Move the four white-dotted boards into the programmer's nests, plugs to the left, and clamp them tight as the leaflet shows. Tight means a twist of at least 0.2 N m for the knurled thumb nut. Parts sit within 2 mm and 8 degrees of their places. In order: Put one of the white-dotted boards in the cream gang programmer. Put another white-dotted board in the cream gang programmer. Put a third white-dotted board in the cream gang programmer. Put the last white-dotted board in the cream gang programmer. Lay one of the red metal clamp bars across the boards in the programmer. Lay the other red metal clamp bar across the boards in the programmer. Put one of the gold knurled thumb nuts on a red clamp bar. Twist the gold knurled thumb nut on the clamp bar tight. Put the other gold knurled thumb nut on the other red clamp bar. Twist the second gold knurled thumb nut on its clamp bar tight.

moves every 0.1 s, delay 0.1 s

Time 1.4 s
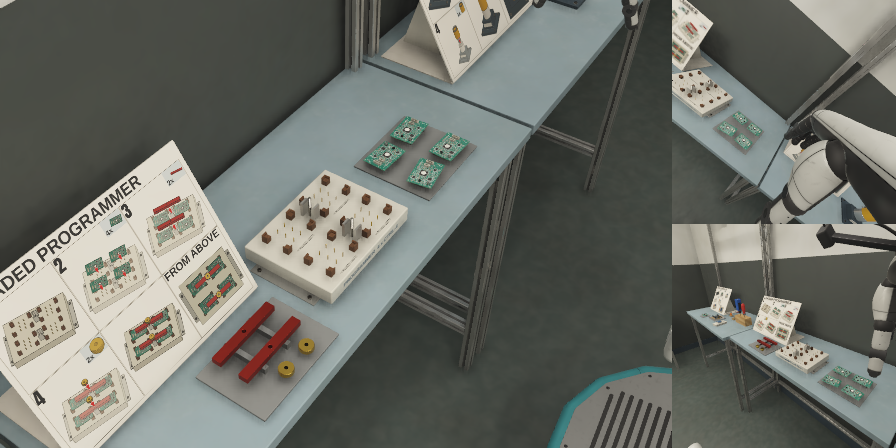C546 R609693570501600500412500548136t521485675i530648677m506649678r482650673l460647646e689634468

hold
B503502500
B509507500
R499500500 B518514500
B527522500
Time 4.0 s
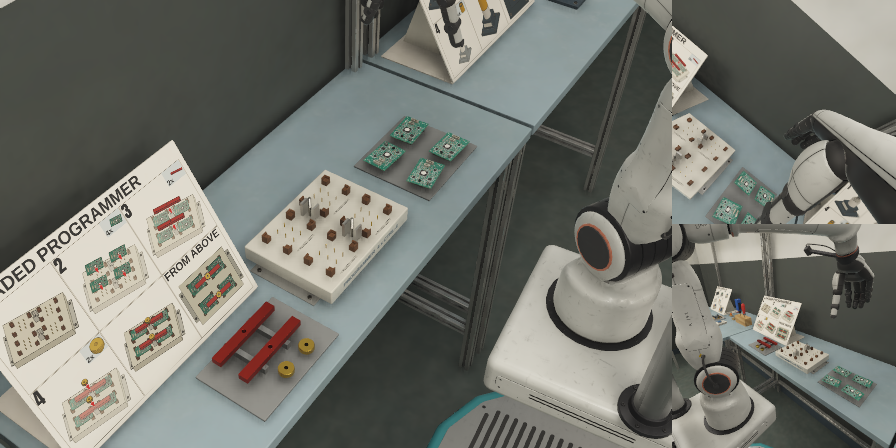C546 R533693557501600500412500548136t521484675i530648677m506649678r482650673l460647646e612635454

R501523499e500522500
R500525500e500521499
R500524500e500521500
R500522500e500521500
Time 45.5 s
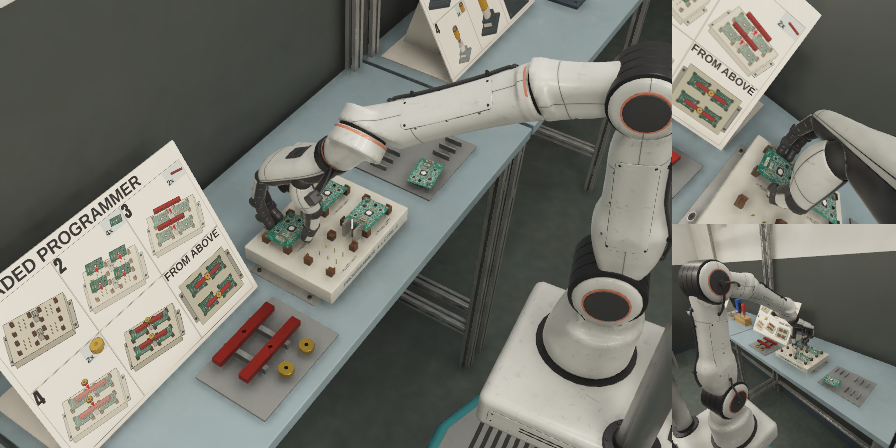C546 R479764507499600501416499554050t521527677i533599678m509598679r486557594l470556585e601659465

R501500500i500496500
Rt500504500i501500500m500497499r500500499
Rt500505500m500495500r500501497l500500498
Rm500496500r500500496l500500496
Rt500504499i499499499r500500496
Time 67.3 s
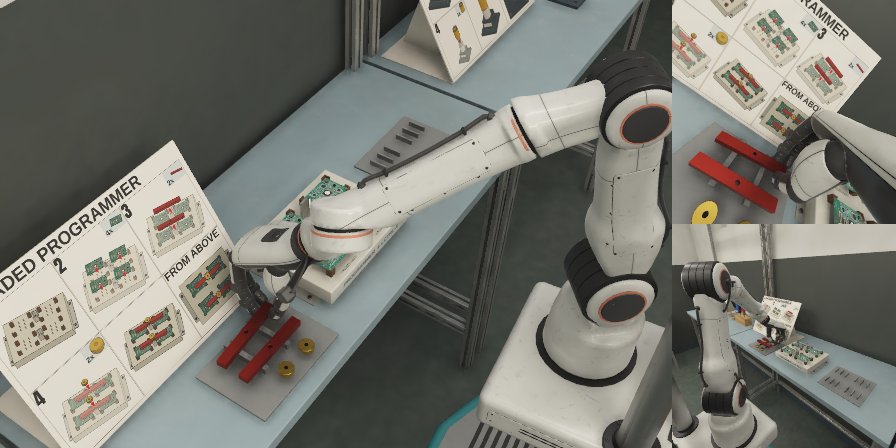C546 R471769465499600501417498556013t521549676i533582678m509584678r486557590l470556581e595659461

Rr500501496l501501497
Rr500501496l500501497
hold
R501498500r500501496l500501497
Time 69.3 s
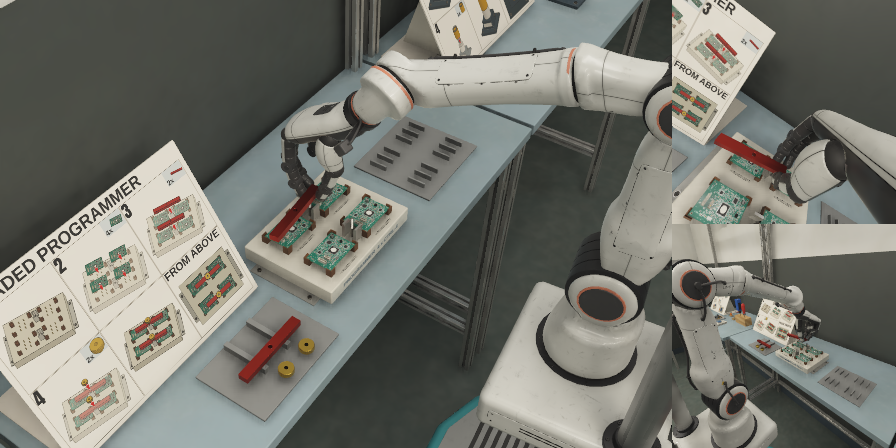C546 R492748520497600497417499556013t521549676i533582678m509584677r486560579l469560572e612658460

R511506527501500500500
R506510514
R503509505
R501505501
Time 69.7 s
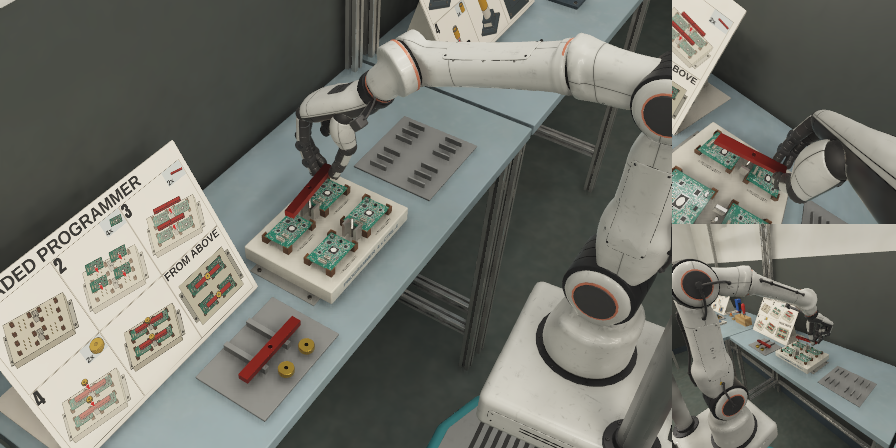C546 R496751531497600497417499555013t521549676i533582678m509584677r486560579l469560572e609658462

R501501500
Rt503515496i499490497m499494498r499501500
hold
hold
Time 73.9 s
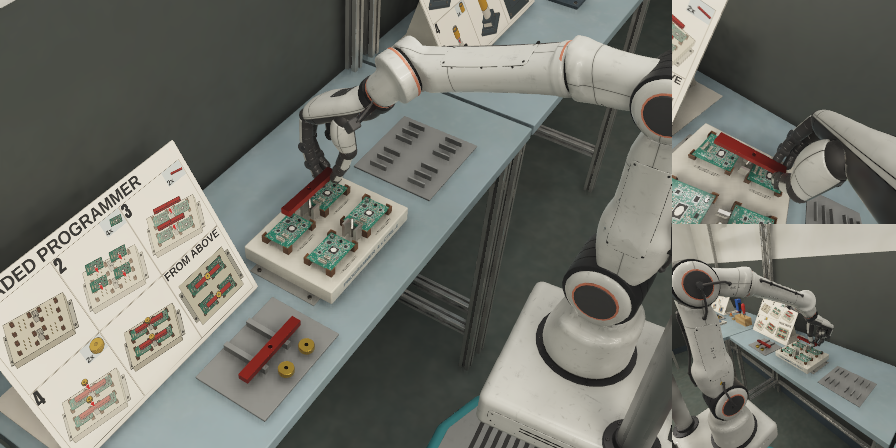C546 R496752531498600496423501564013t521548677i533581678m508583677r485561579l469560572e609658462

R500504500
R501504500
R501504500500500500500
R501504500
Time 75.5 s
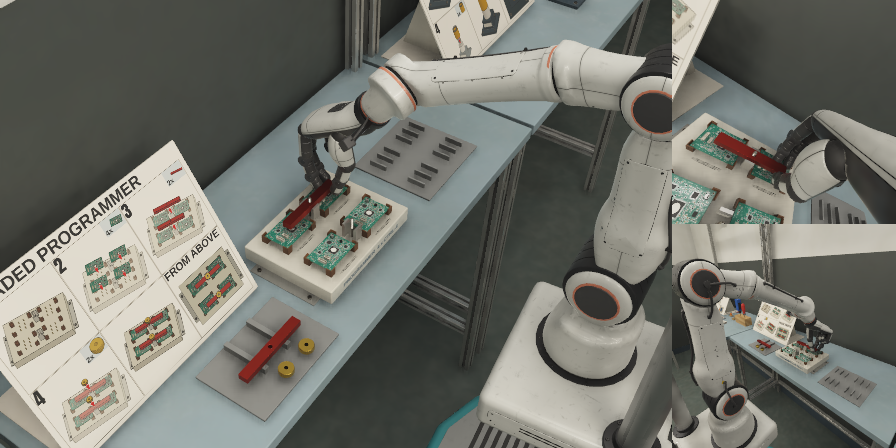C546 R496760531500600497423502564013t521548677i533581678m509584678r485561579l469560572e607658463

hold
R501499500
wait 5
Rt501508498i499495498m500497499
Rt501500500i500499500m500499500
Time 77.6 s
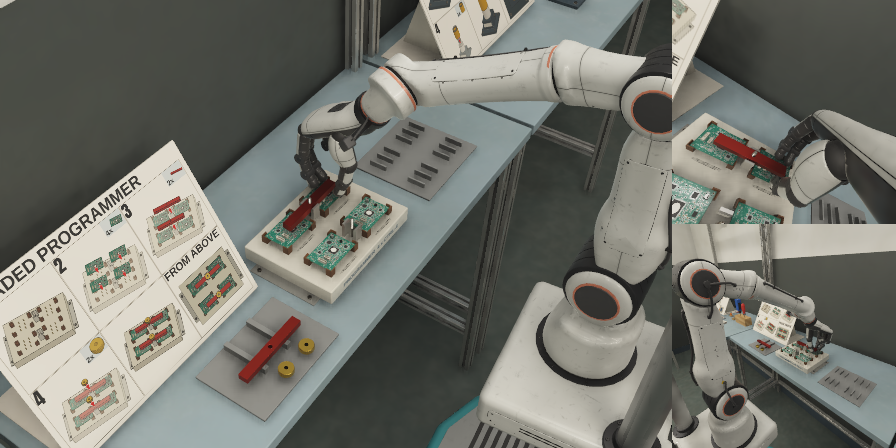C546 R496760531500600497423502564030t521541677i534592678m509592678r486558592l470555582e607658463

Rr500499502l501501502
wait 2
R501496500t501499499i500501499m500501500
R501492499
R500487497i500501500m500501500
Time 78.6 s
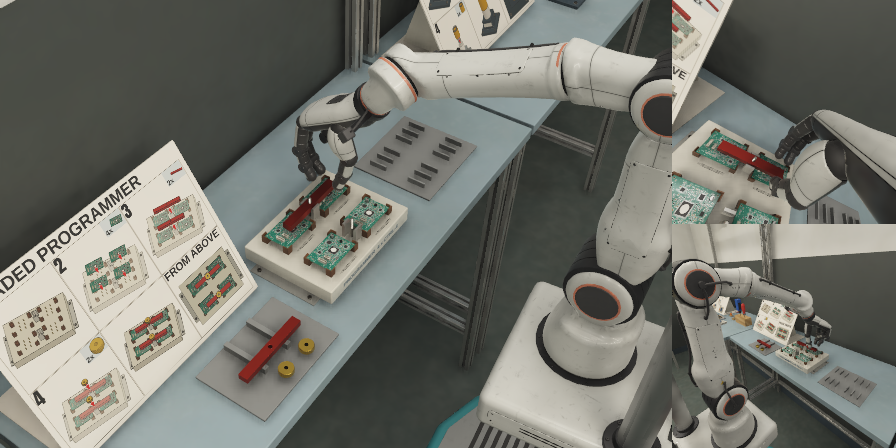C546 R495752526500600497423501564032t521540676i534593678m509593678r486557594l470555585e611658461

R489497452500498500500
R487500445500498500500
R486503442500498500500
R485503441500497500500
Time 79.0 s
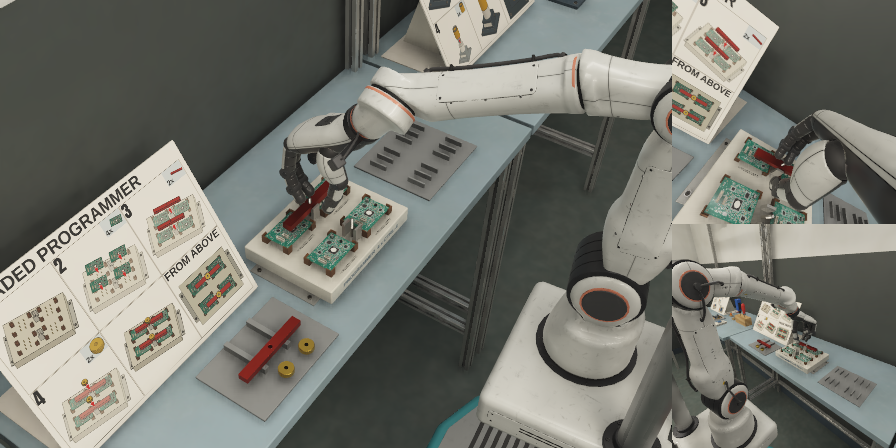C546 R490751504499600499421500562032t521540676i534593678m509593678r486557594l470555585e615659461

R485503440
R485504440499497500500
R485504440499497500500
R485504440499497500500
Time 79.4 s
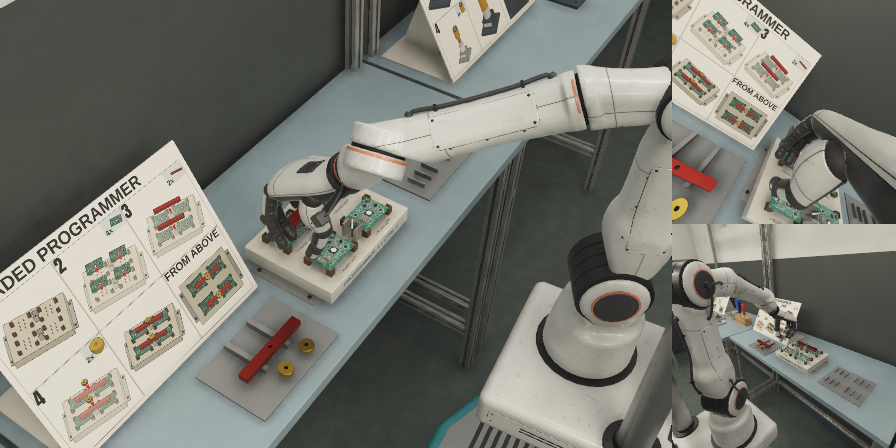C546 R483752478499600501419499559032t521540676i534593678m509593678r486557594l470555585e612658463

R486505442499498500500
R487507446499498500500
R489510454499498500500
R492514467
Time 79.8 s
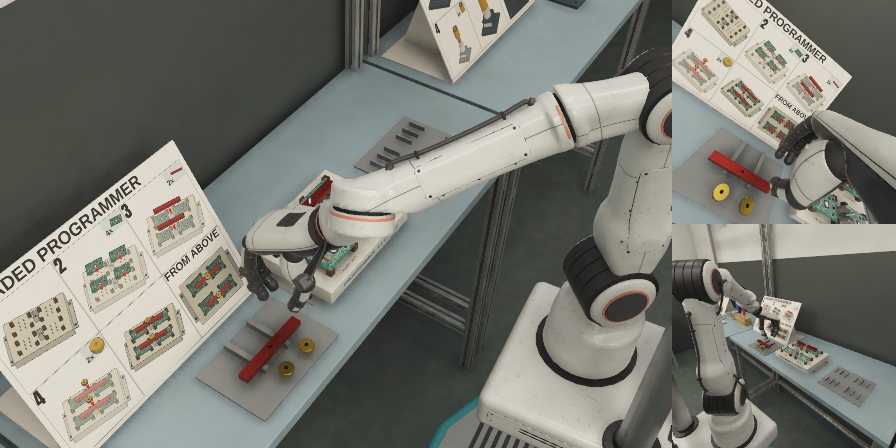C546 R477754453499600502418498557032t521540676i534593678m509593678r486557594l470555585e602658461

R495516481499499500500
R498513492
R500508499
hold
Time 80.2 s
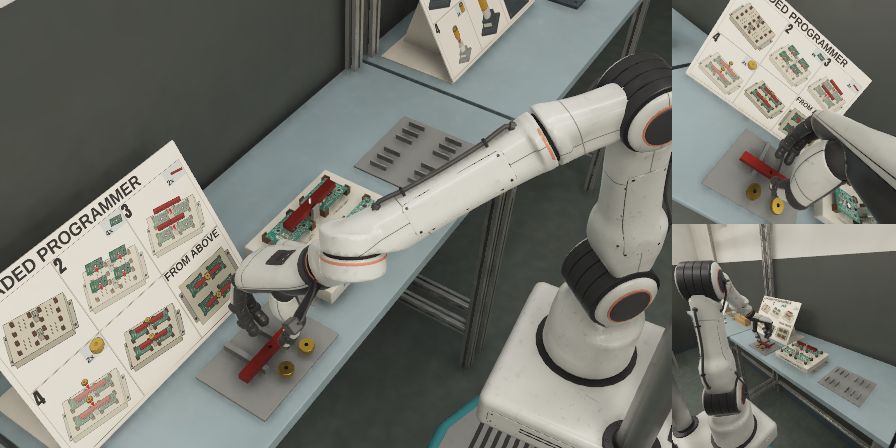C546 R475761445499600502417498556032t522540676i534593678m509593678r486557594l470555585e598659459

hold
R501499501
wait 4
R501499502
hold
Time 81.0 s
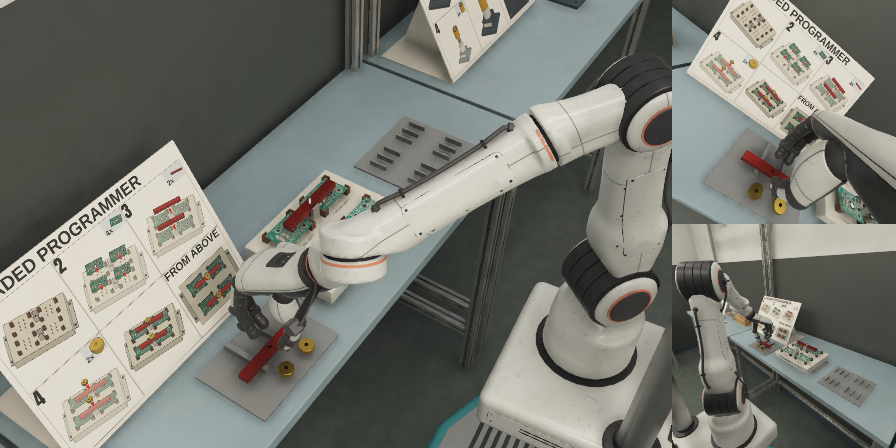C546 R475761445499600501417498556032t521540676i534593678m509593678r486557594l470555585e598659459

hold
hold
R499499498
R497500495
R494501490
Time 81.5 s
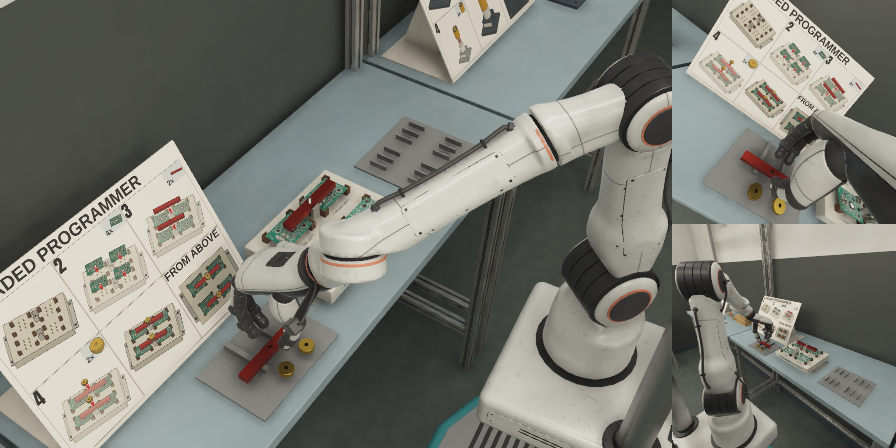C546 R474761445499600501417498556032t521540676i534593678m509593678r486557594l470555585e597659459

R490502486
R488503483
R487505483
R490506486499499500500
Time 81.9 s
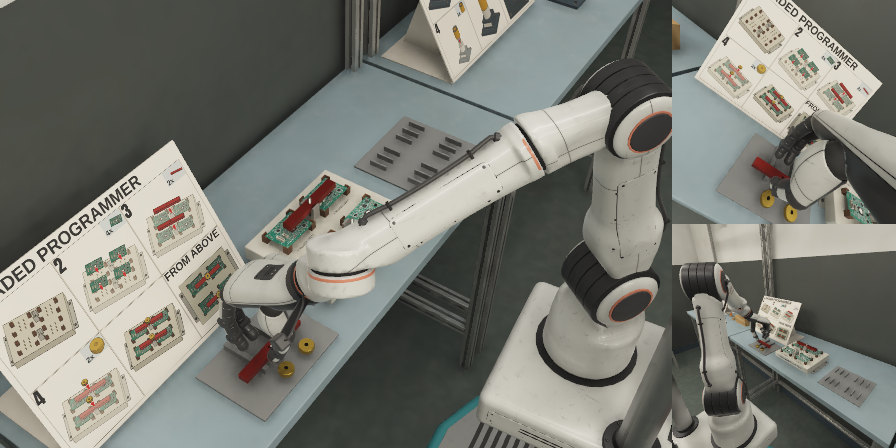C546 R469763438499600502417498556032t521540676i534593678m509593678r486557594l470555585e590660456

R493508490
R497509494
R499509497
R500508500
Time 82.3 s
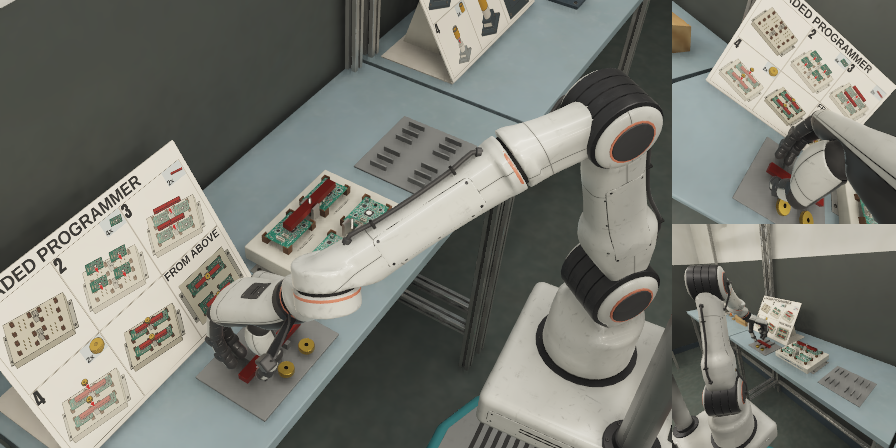C546 R467767434500600501417499555032t521540676i534593678m509593678r486557594l470555585e586662454

R501506501
R501504501
R501502501
hold
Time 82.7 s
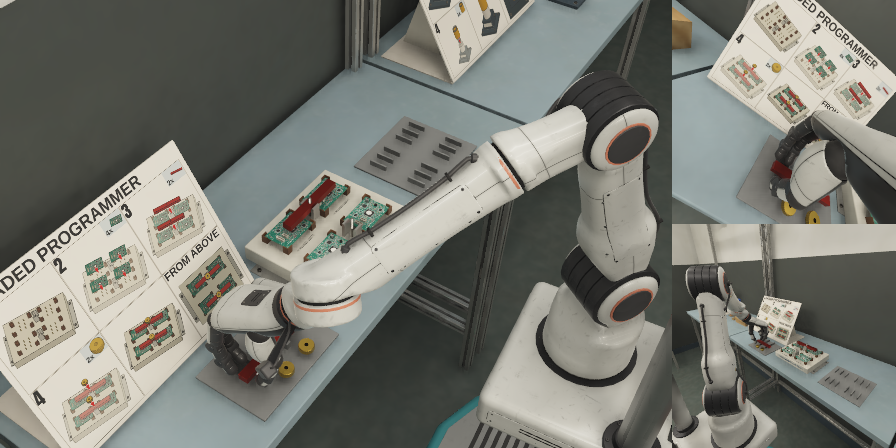C546 R466769434499600501417499555032t521540676i534593678m509593678r486557594l470555585e585662454

hold
hold
Rt500504501i500495500m500495500
hold
Rt500504500i500494500m500495500
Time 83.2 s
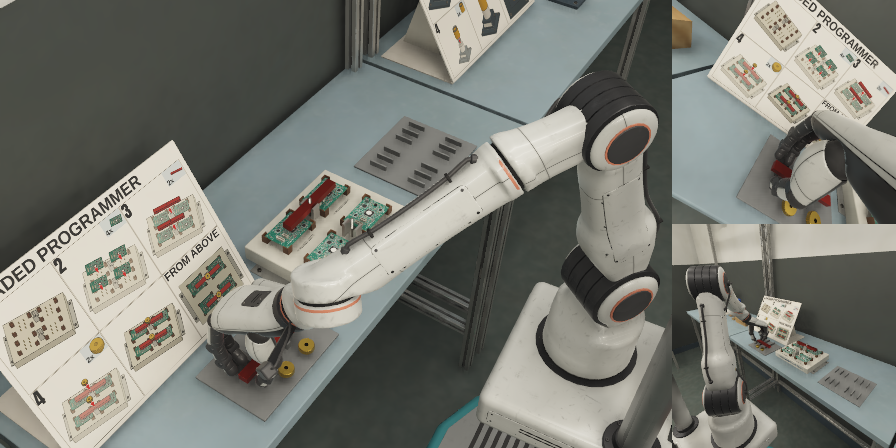C546 R466770434499600501417499555025t522542677i534589678m509589678r486557594l470555585e585662454

Rt500506500i500494500m500495500
Ri500494500m500495500
Rt500505500i500494500m500495500
Rt499500500i500499500m500495500
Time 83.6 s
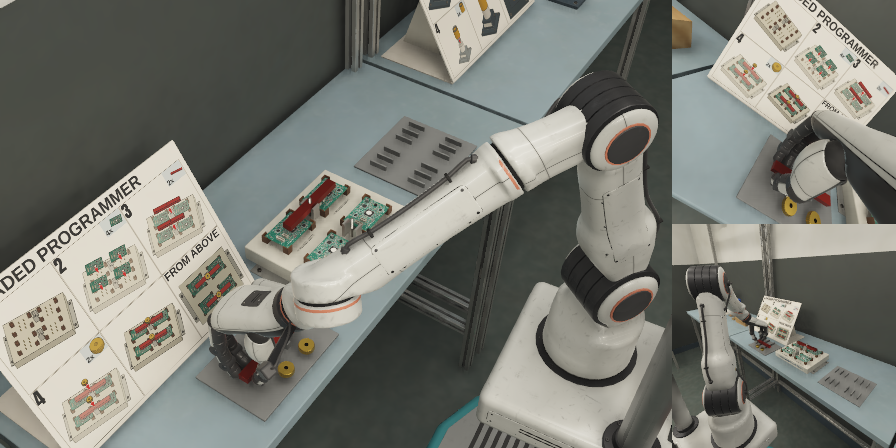C546 R466769434499600501417499555016t522547677i534583679m509584678r486557594l470555585e585662454

R501500500t500503499i500498499m500499499
Rt501509497i499496498m500497498r500501498l500500498
Rt502516495i499493497m500495497r500500496l501500496
Rt502518495i498491497m499493497r500500496
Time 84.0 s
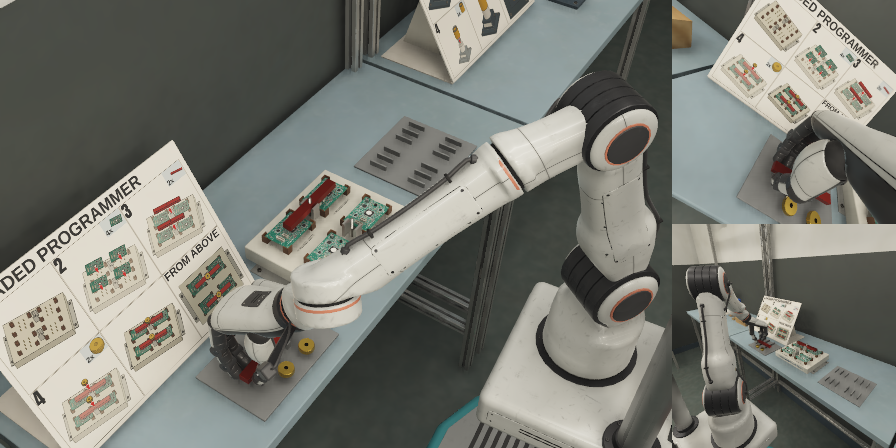C546 R466770434499600501417499555013t522548676i534582678m509583678r486557592l470556583e585662454

Rr500500496l501501496
Rr500500496l501501496
Rr500501496
Rr500501496l500501497
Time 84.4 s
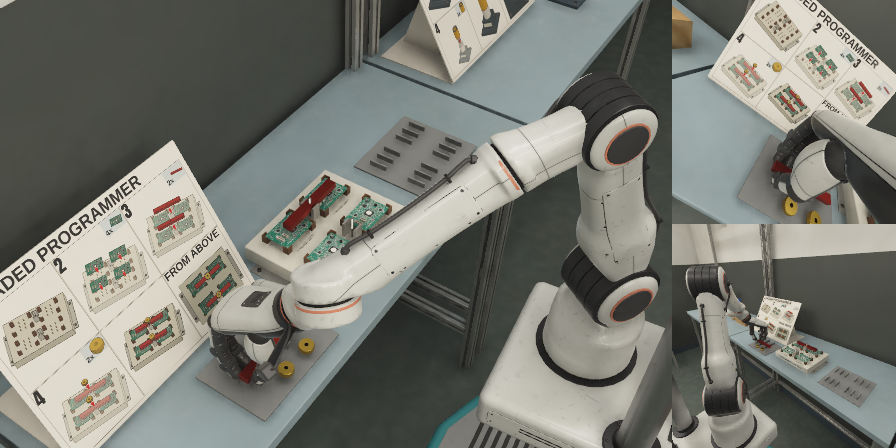C546 R466770434499600501417499555013t521549677i534582678m508583678r486557587l470557578e585662454

Rr500501496l500501497
hold
R501497501r500501496l500501497
R501494501
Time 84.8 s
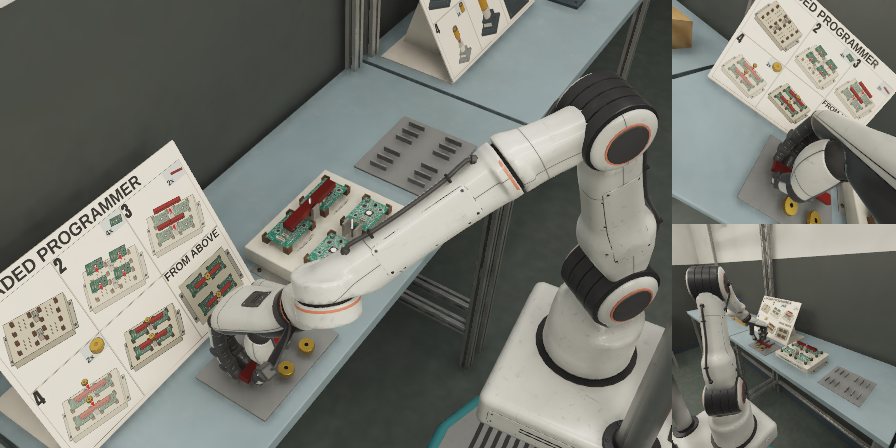C546 R466769434499600501417499555013t521549677i534582678m508583678r486558583l470558575e585662454

R501489501
R501484501m500492497r499502498l500501499
R504482507t501511497i499493498m500495498l500501499
R509483516t501512497m500494498r499502499
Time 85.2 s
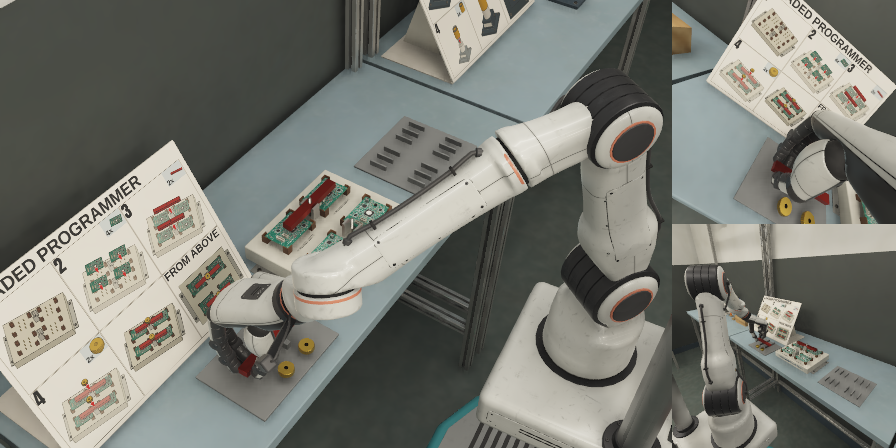C546 R467764435499600501417499555013t521549677i534582678m509583678r486560580l469559572e588661455

R515486526t501514496i499492498m500493497r500502499
R521486535501500500500t502516495
R524485541i498491497m500492496
R527485546501501499500
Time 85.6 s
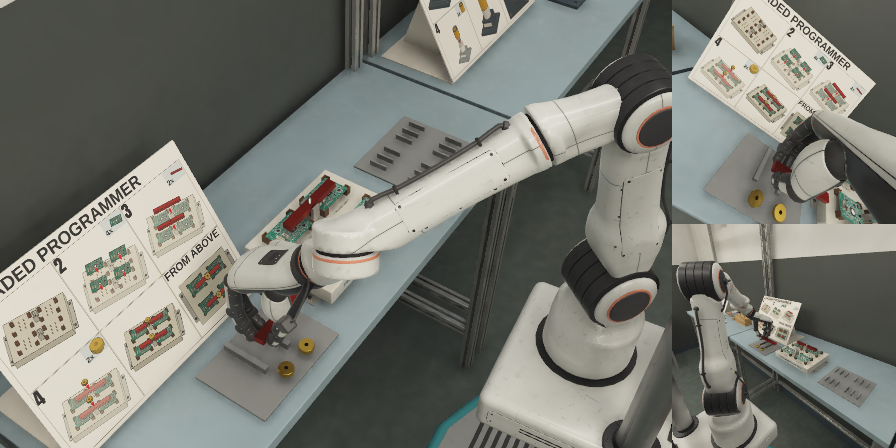C546 R475758449498600501417498555013t521549677i534582678m509583678r486561579l469559572e601659460

R528485550t502516495m499492496
R529485551
R529485551502500499500
R529485551
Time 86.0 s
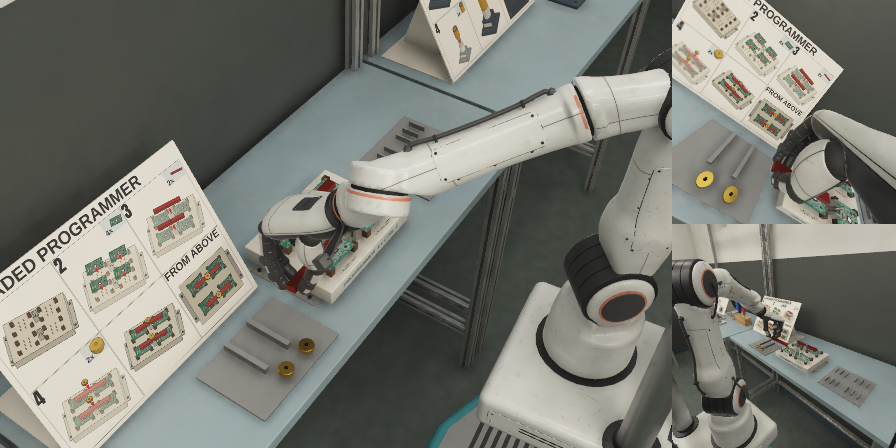C546 R487751472499600502417498556013t521548677i533582678m509583678r486561579l469559572e618659463

R527487547502501498500
R525491544
R520499535502500499500
R514507525
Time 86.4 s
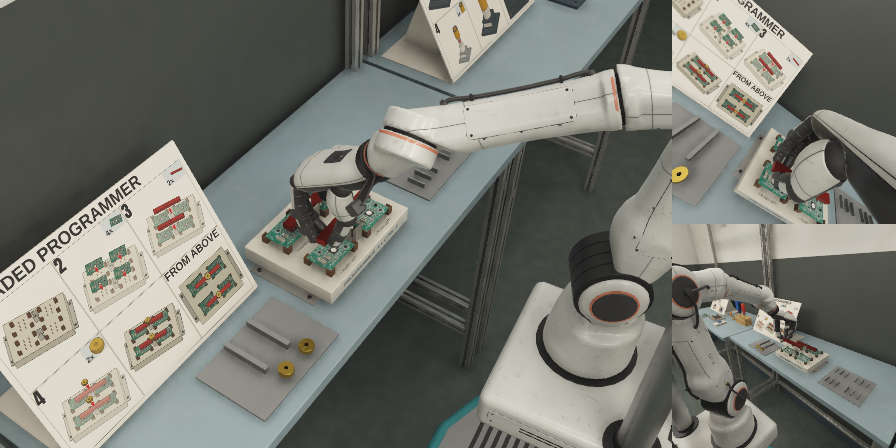C546 R498748490500600502417499556013t521548677i533582678m509583678r486561579l469559572e628660460

R508510514
R503508506
R501505501
R500502500
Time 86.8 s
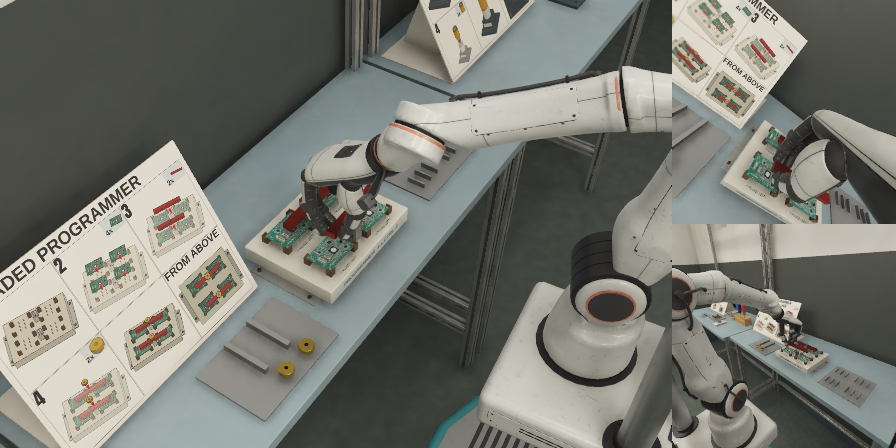C546 R500752494500600503417499556013t521548677i533582678m509583678r486561579l469559572e628661459

hold
hold
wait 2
R500500501500501500500
R500501501499503501500
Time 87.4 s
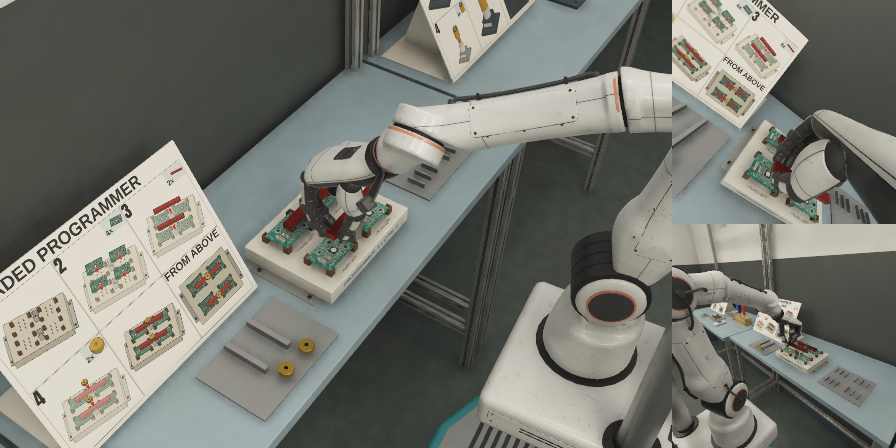C546 R499752494501600504417498556013t521548677i533582678m509583678r486561579l469559572e627660459

R500503500499503501500
R500504500
R500505500
R500504501
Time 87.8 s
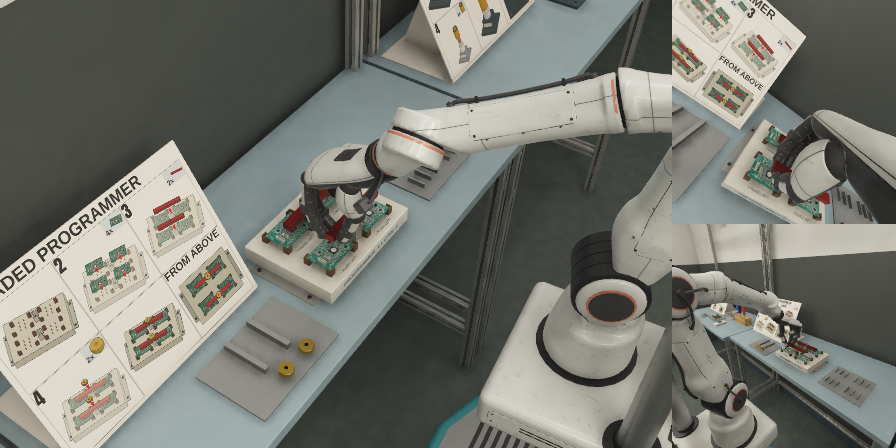C546 R499754494500600503419498559013t521548677i533582678m509583678r486561579l469559572e627660459

R501504501
R501504501
R501504500
R500504500
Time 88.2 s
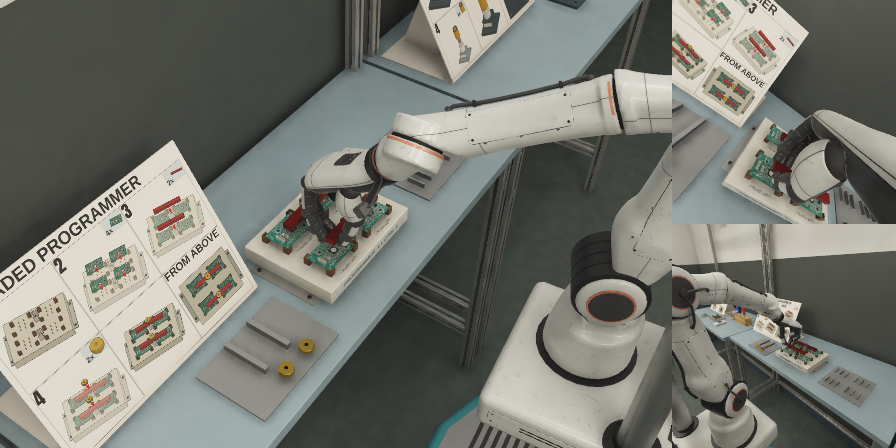C546 R499756494500600503419498558013t521548677i533582678m509583678r486561579l469559572e626660459

R500504500
R501505500
R501504500
R500503501
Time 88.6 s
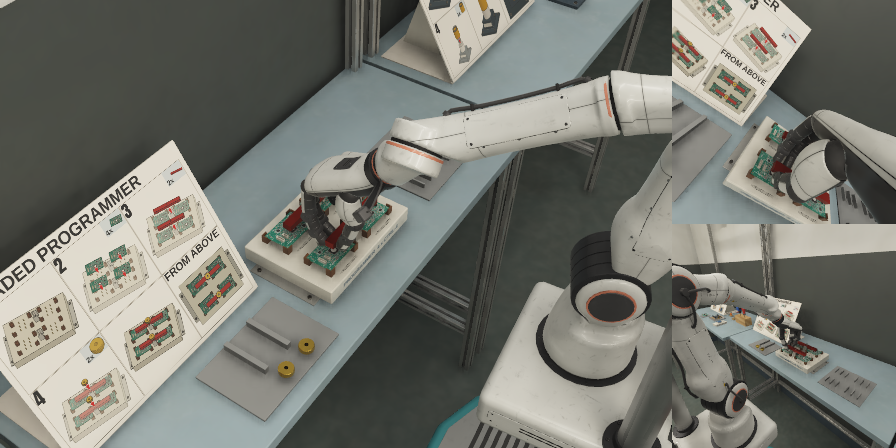C546 R499758494500600503419498558013t521548677i533582678m509583678r486561579l469559572e625660459

R500502501
R501501500
R501501500
R500501500
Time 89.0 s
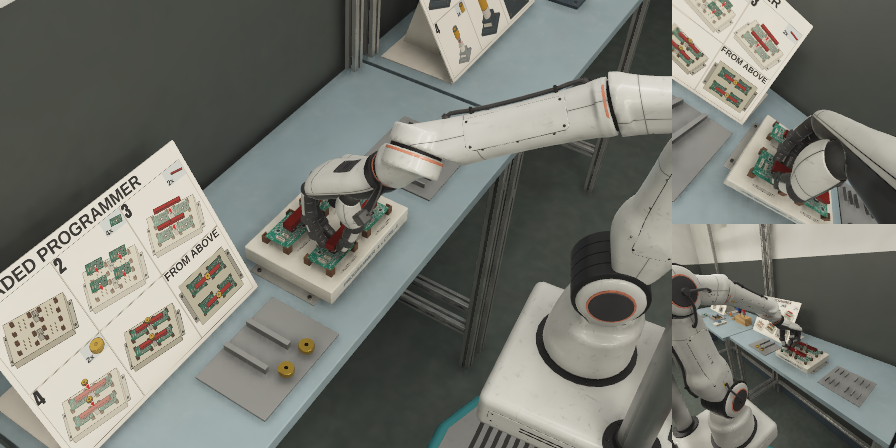C546 R499759494500600503419498558013t521548677i533582678m509583678r486561579l469559572e625660459

R500501501
hold
R501500500
hold
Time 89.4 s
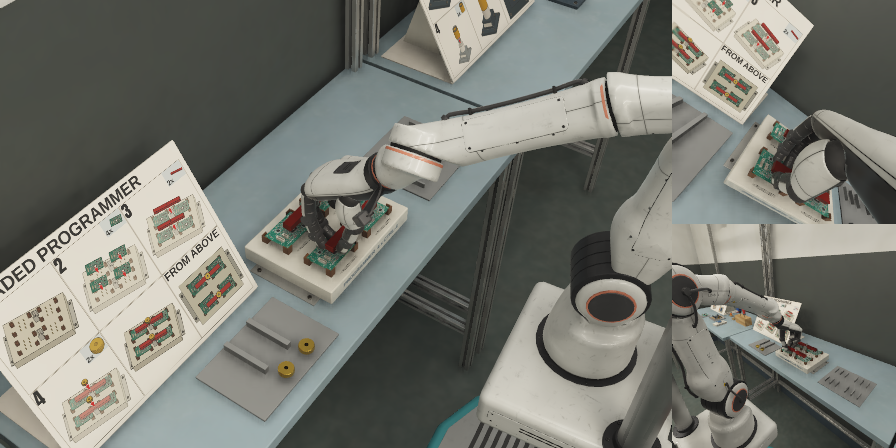C546 R499760494500600503419498559013t521548677i533582678m509583678r486561579l469559572e625660459

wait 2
Rt502512497i499494498m500494498
Rt501504499i500498499m500498499
Rt500499500i500501500m500501500
Rt500499500i500501500m500501500
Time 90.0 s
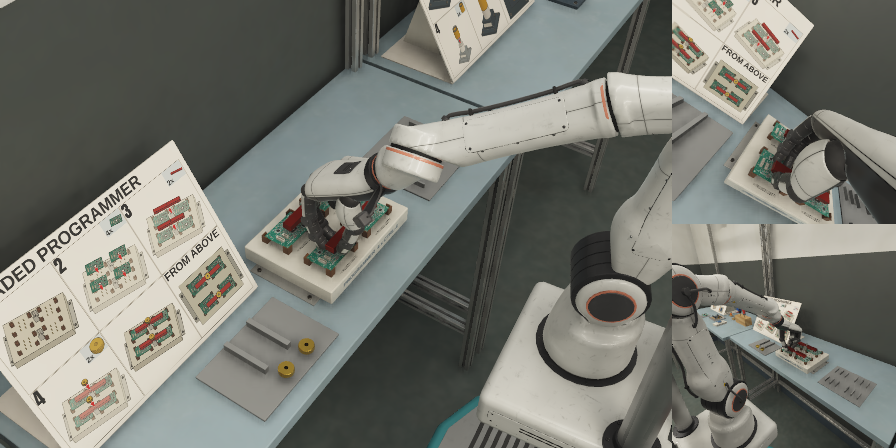C546 R499760494500600503419498558014t521547677i534582678m509584678r486561579l469559572e625660459

Rt500498500i500502500m500502500
Rt500498500i500502500m500502500
Rt500495500i500507500m500505500r500499502l500499502
Ri500507500m500506500
Rr500497508l501497507
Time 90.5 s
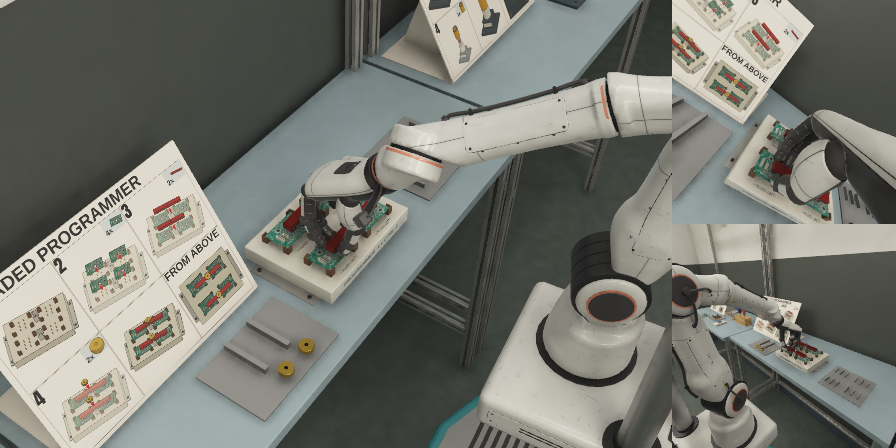C546 R499760494500600503419498558024t521543677i534588678m509588678r486561580l468559573e625660459

Rr500498505l501499504
Rr500498509l501498507
Rr500499507l501499506
Rr500499506
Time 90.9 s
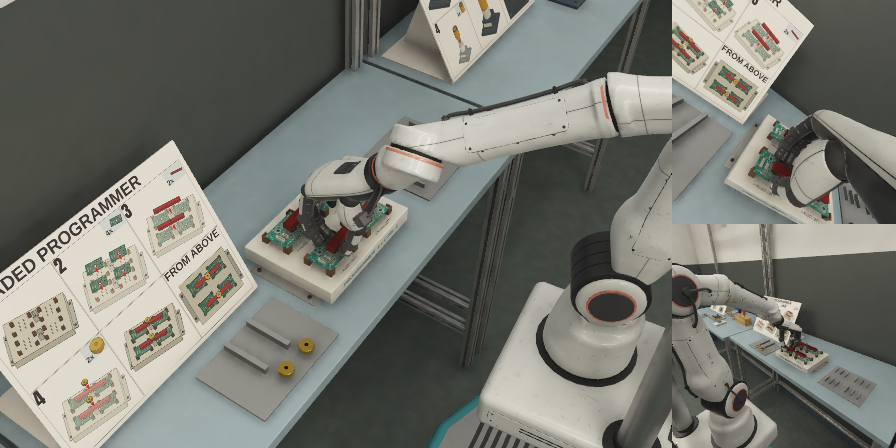C546 R499760494500600503419498558029t521541677i534591678m509592678r486558589l469556580e625660459

hold
Rr500500501l500500501
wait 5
R500500500
hold
hold
hold
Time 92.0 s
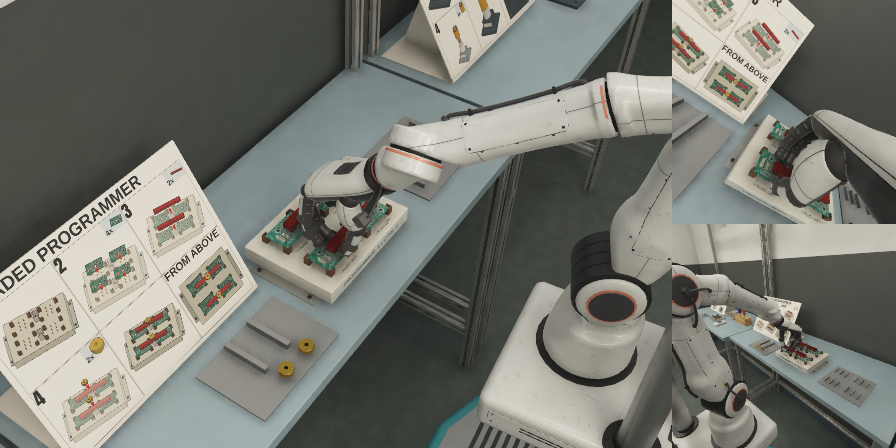C546 R499760494500600503419498558029t521541677i534591678m509592678r486557593l469556584e624660459

R501496500t500496500i500505500m500505500
R501492500499500500500t500493500i500507500m500507500
R500486498499501500500
R498483493500503500500i500503500
R496485481500507500500
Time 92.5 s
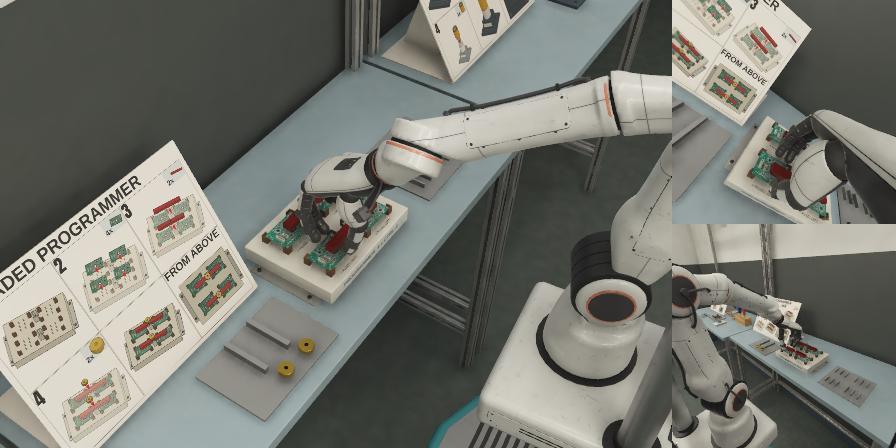C546 R499756493500600502420499559042t521535677i534598678m509598678r486557593l469556584e626660460

R493490471500513500500
R491497462499518500500
R489504456499522499500
R488509454499524499500
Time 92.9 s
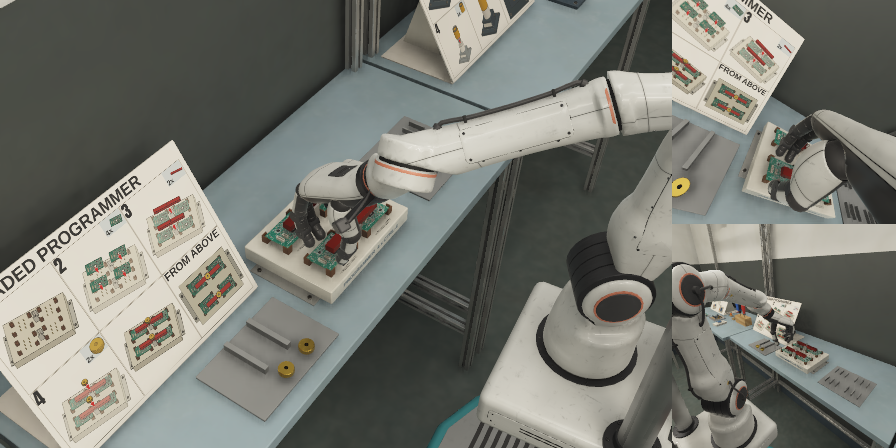C546 R496752479499600502435498576043t521534677i534599678m509599678r486557593l469556584e618659464

R488511453499525499500
R488512453499524499500
R489513454499522499500
R491514462498517499500
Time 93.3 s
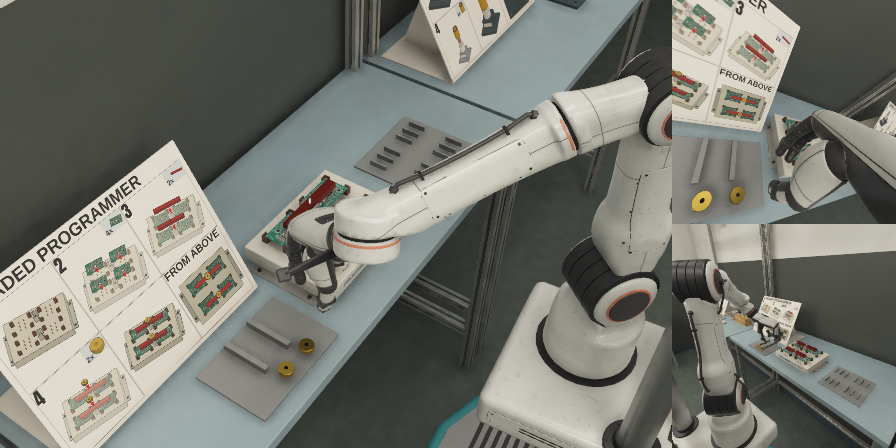C546 R490757459499600502467498594043t521534677i534599678m509599678r486557593l469556584e597659458

R494514474498510500500
R497512487499505500500
R500508496
hold
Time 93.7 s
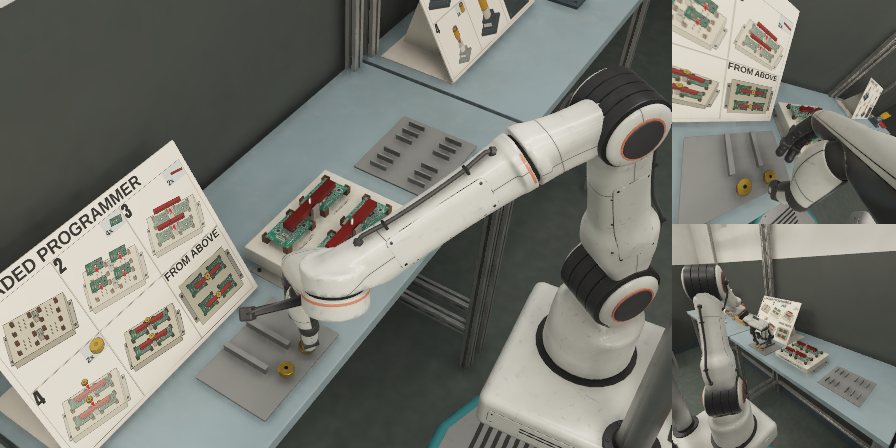C546 R488762449499600502481498598043t521534677i534599678m509599678r486557593l469556584e588661454

hold
hold
R501500500499500500500
hold
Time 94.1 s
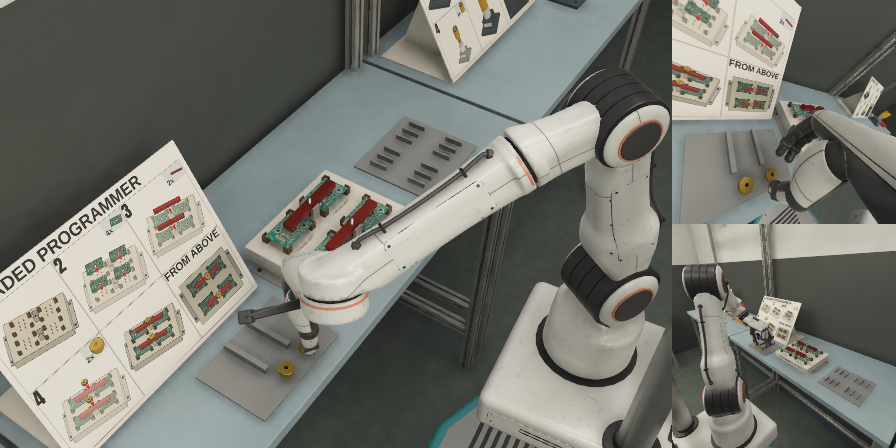C546 R488763449500600501481499598043t521534677i534599678m509599678r486557593l469556584e589661454

hold
hold
R501503500
R502508499
R502511499501500500500
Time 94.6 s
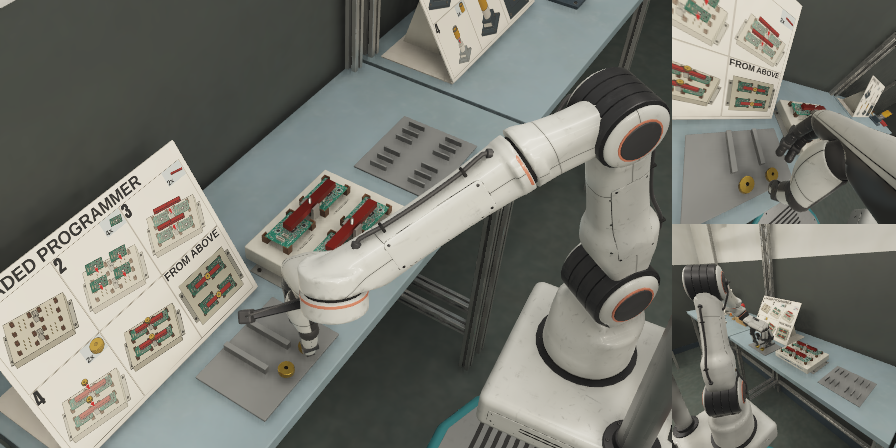C546 R488764448500600501481499598043t521534677i534599678m509599678r486557593l469556584e588661454

R501512500
R501511500
R501509500
R501505501
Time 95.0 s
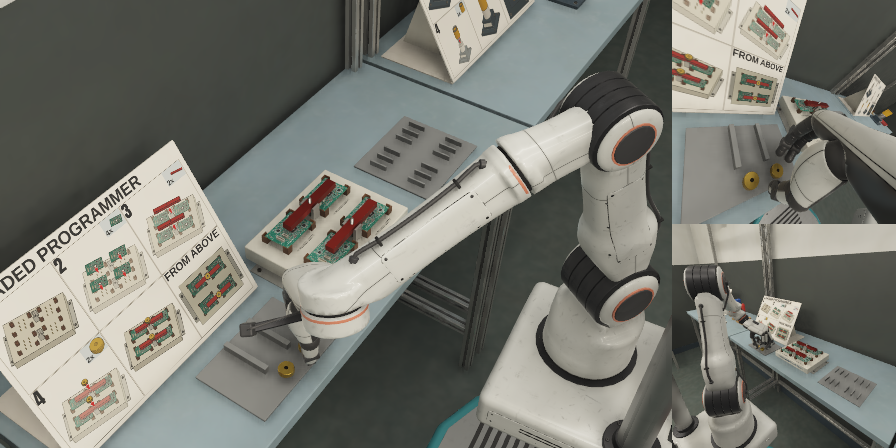C546 R488769448500600502481498598043t521534677i534599678m509599678r486557593l469556584e586662453

R501503501
hold
hold
hold
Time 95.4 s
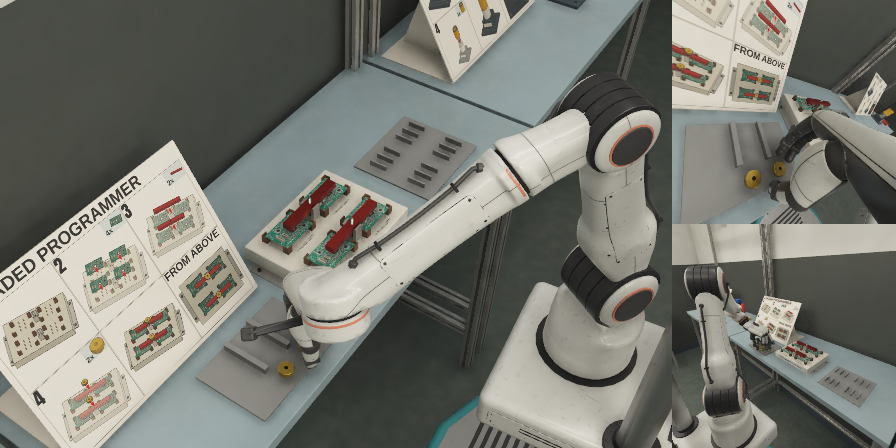C546 R488771448500600502481498598043t521534677i534599678m509599678r486557593l469556584e586662453

Rt501507500i500494500m500494500
hold
Rt500506500i500494500m500494500
Rt500505500i500494500m500494500
Rt500504500i500494500m500494500
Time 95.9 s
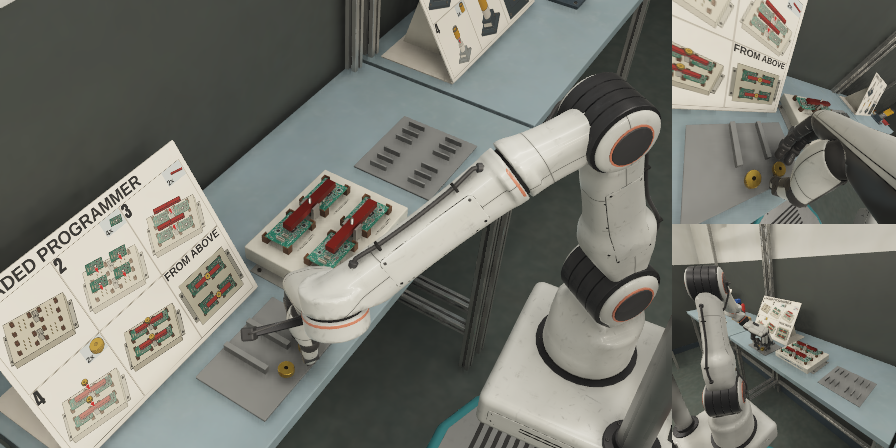C546 R488770448500600502481498598028t521542677i534591678m509591678r486557593l469556584e586662453

Rt500505500i500494500m500494500
Rt500505500i500494500m500494500
Rt500501500i500498500m500494500
Rt500503499i499497499m500498499
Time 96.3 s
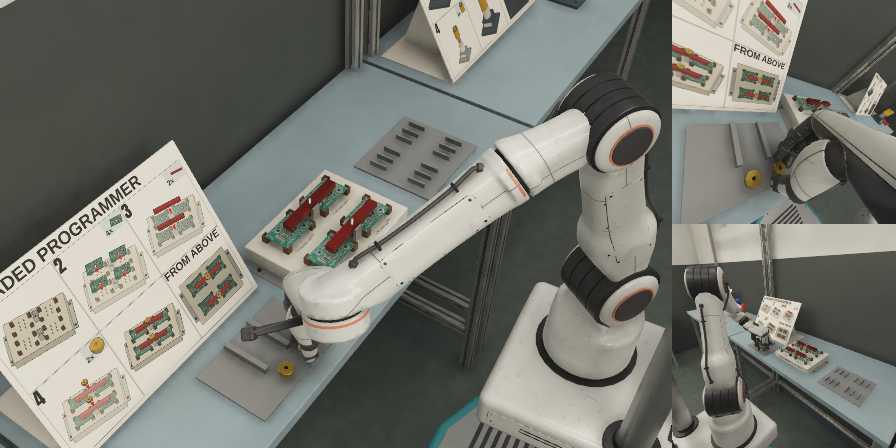C546 R488770448500600502481498598020t521544678i534586679m509585679r486557593l469556584e586662453

Rt500508498i499496499m500498498r500500498l501500499
Rt501512497i499496499m500498498r500500496l501501496
Rt501509498r500500496
R501500501i499496498r500500496l501501496
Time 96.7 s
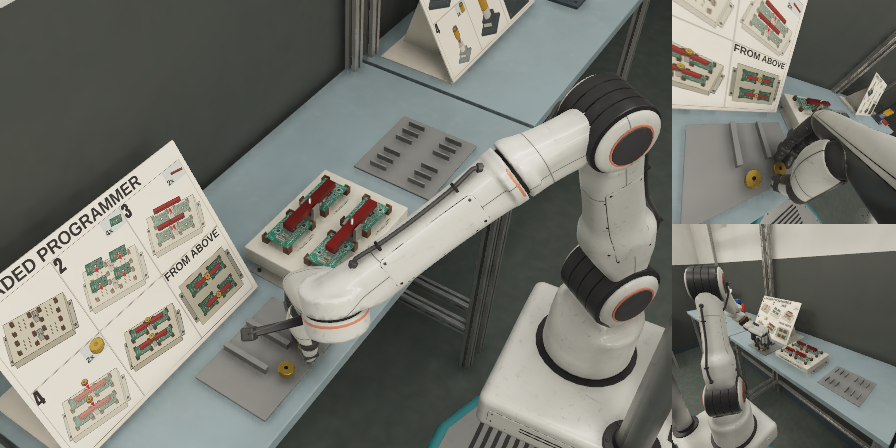C546 R488770448500600502481498598018t521546677i534585679m509585678r486557590l470556581e586662453

Rr500500496l501501497
Rm499496498r500500496l501501497
Rr500501496l500501497
Rt502509498r500501496l500500497
